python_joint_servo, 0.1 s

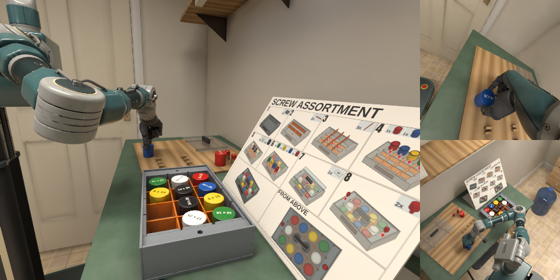R joints 48 58 -63 128 72 -59 -6, 394 -72 938, -2 -2 -100, 36 93 -2, 25, tips 15 19 125, 15 74 126, 7 43 74, -10 40 66, -21 39 59. Torso joints 741. Base. Camera 284 -881 1162, 42 88 -25, 91 -42 3
arm.servo_j([0.845, 1.020, -1.108, 2.227, 1.248, -1.027, -0.108])
arm.gripper.move(0.025)
arm.move_thumb(0.015, 0.019, 0.125)
arm.move_index(0.015, 0.074, 0.126)
arm.move_middle(0.007, 0.043, 0.074)
arm.move_ring(-0.010, 0.040, 0.066)
arm.move_little(-0.021, 0.039, 0.059)
torso.move(0.741)
base.move(0.000, 0.000, 0.000)

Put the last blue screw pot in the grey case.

arm.gripper.move(0.009)
arm.move_thumb(0.016, 0.031, 0.122)
arm.move_index(0.017, 0.061, 0.123)
arm.move_middle(0.007, 0.043, 0.071)
arm.move_ring(-0.010, 0.040, 0.063)
arm.move_little(-0.020, 0.039, 0.057)
